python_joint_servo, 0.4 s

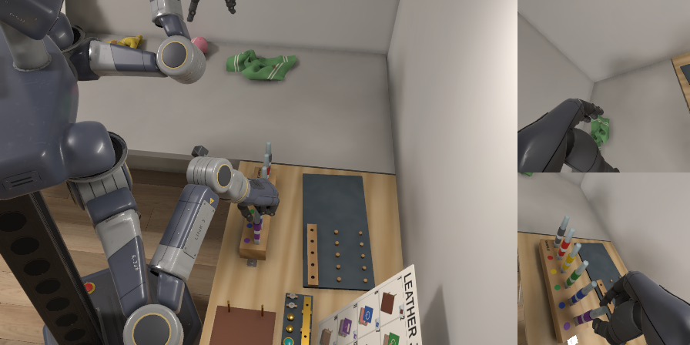R joints 84 69 -83 132 57 -78 35, 387 -241 153, 0 0 -100, 99 16 0, 9, tips 15 30 124, 15 64 125, 7 44 64, -10 42 57, -22 41 52. L joints -32 100 49 98 -70 -112 -56, 478 262 381, 0 0 -100, -100 0 0, 96, tips 15 12 123, 21 -106 124, 4 -106 125, -13 -107 122, -28 -104 102. Torso joints 509. Base. Camera 97 -908 1041, 28 63 -72, 91 -40 0
right.servo_j([1.458, 1.206, -1.452, 2.312, 0.995, -1.367, 0.618])
right.gripper.move(0.009)
right.move_thumb(0.015, 0.030, 0.124)
right.move_index(0.015, 0.064, 0.125)
right.move_middle(0.007, 0.044, 0.064)
right.move_ring(-0.010, 0.042, 0.057)
right.move_little(-0.022, 0.041, 0.052)
left.servo_j([-0.558, 1.749, 0.855, 1.711, -1.226, -1.963, -0.980])
left.gripper.move(0.096)
left.move_thumb(0.015, 0.012, 0.123)
left.move_index(0.021, -0.106, 0.124)
left.move_middle(0.004, -0.106, 0.125)
left.move_ring(-0.013, -0.107, 0.122)
left.move_little(-0.028, -0.104, 0.102)
torso.move(0.509)
base.move(0.000, 0.000, 0.000)

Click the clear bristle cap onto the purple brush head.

right.servo_j([1.423, 1.247, -1.370, 2.306, 1.066, -1.408, 0.632])
right.gripper.move(0.003)
right.move_thumb(0.015, 0.035, 0.124)
right.move_index(0.015, 0.060, 0.125)
right.move_middle(0.006, 0.044, 0.075)
right.move_ring(-0.010, 0.040, 0.066)
right.move_little(-0.021, 0.039, 0.059)
